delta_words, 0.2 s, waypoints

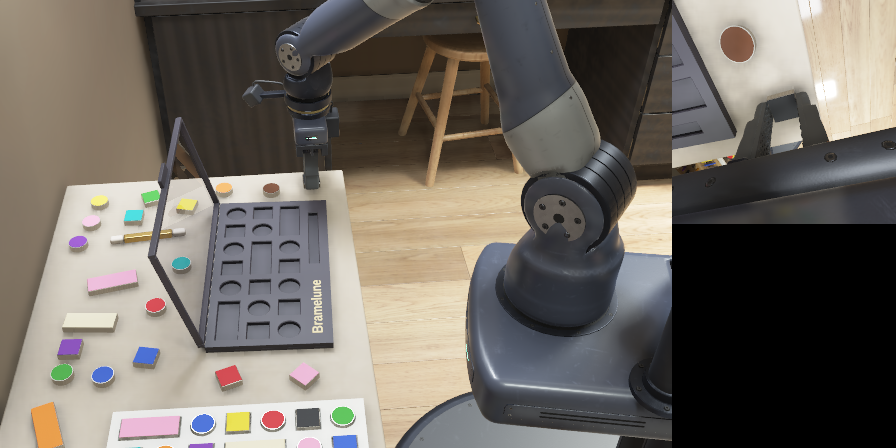R -46 764 1042, 0 100 0, -10 0 99, 26. Base. Camera 781, -1 64 77, 100 1 0

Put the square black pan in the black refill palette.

R left 14 up 28 near 18 close 5 B500500500
